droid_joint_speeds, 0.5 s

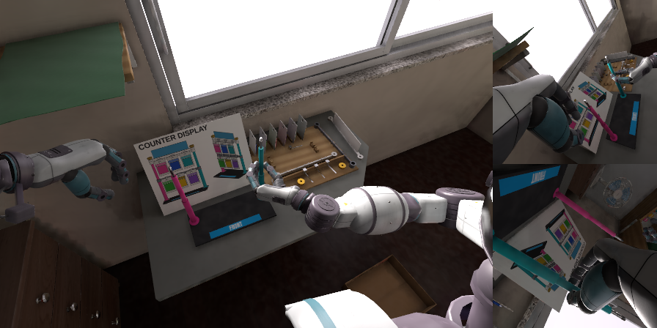R joints 71 28 -78 124 -32 -49 -15, 647 152 202, 100 3 1, -3 100 1, 10, tips 21 42 153, 30 72 155, 5 73 154. L joints 90 109 -50 115 126 -58 -31, 507 528 427, 12 -9 -99, -80 58 -15, 20, tips 22 -37 153, 30 -78 155, 6 -78 154. Torso joints 429. Base. Camera 132 279 865, 63 -9 -77, -21 -98 -5

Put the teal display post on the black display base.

[0.02, 0.01, -0.10, 0.09, -0.07, -0.11, 0.04, 0.88, -0.007, -0.049, 0.014, 0.000, 0.034, 0.011, -0.002, 0.017, 0.004, -0.41, -0.36, 0.53, 0.27, -0.97, -0.13, 1.36, 0.83, 0.000, 0.000, 0.000, 0.000, 0.000, 0.000, 0.000, 0.000, 0.000, 0.002, 0.000, 0.000, -0.002]
